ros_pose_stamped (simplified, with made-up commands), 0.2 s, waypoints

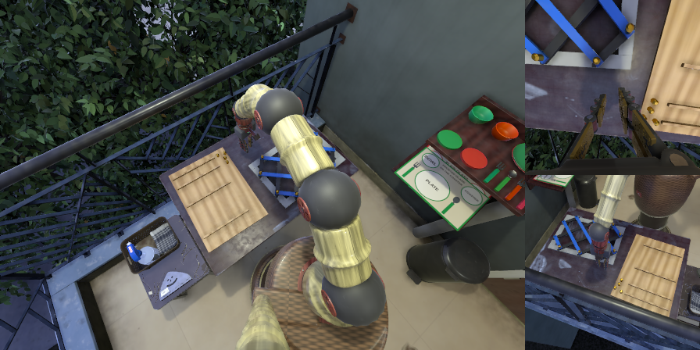R 651 341 713, 1 0 -100, -77 64 -1, 25. Base. Camera 41 203 1682, 42 4 -91, 10 -99 0
pose: {position: {x: 0.6510, y: 0.3408, z: 0.7129}, orientation: {x: -0.427, y: 0.904, z: -0.003, w: 0.001}}
gripper: {position: 0.0253}
base: {forward: 0.0000, left: 0.0000, turn_left: 0.000}

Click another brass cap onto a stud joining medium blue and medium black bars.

pose: {position: {x: 0.6220, y: 0.3880, z: 0.7128}, orientation: {x: -0.427, y: 0.904, z: 0.000, w: 0.000}}
base: {forward: 0.0001, left: -0.0001, turn_left: 0.000}
